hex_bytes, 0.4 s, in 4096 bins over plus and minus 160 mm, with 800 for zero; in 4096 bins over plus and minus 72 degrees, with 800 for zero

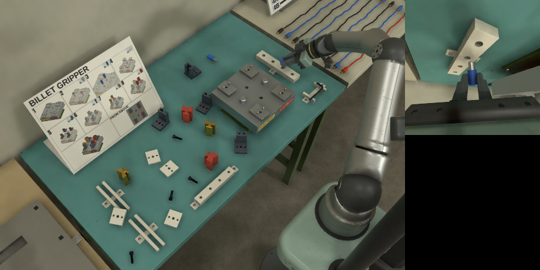R 328 1181 1165, -67 70 25, -27 8 -96, 17. Base. Camera 1251, 0 82 57, 100 0 0

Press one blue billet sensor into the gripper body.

8517937F982E57F897FFF800800800
